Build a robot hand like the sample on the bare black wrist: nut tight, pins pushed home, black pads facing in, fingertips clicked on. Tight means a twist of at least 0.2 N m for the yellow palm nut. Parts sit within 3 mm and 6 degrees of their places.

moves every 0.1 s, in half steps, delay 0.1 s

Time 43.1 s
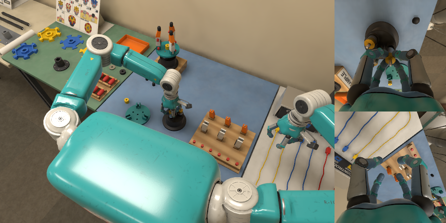C555 R600674343500600500410500543046t500470623i529500623m500529623r471500623e616620273 L499703395500600500523500403016t500515621i514500621m500486620r485500621e433629416

hold
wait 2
L500498498
L500500498498500502500
L500504498
L500506498
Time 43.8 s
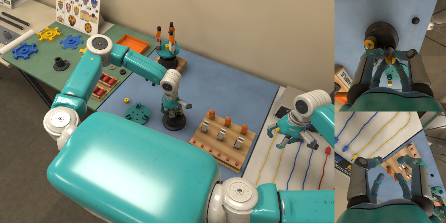C555 R600674343500600500410500543046t500470623i529500623m500529623r471500623e616620273 L499703395500600499523499403016t500515621i514500621m500486620r485500621e433629415

L498510500
L498510500
L500508498
L500508498
L500506500
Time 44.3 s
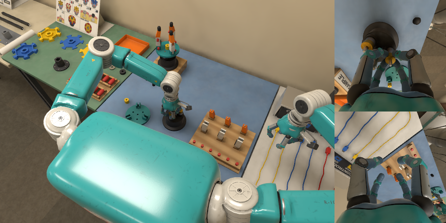C555 R600674343500600500410500543046t500470623i529500623m500529623r471500623e616620273 L499706395499600499523499403016t500515621i514500621m500486620r485500621e433631416

L500504500
L498502498
hold
hold
hold
